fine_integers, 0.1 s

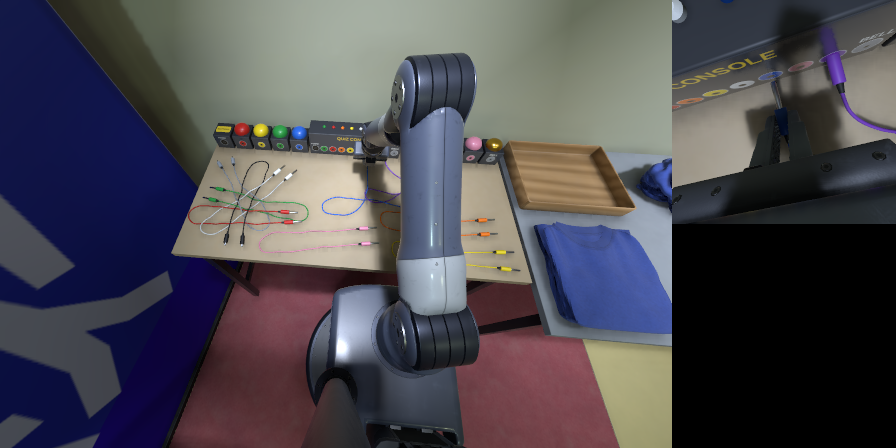R 641 98 37, 39 2 -92, 0 -100 -2, 12. Base. Head 5 62. Camera 6 159 729, 47 4 -88, 9 -100 0
64120,9834,3681,-30629,-24,-6242,1200,0,0,0,871,10799

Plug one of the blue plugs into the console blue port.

65306,9804,3628,-30624,-27,-6273,29,11,-13,-3,868,10797
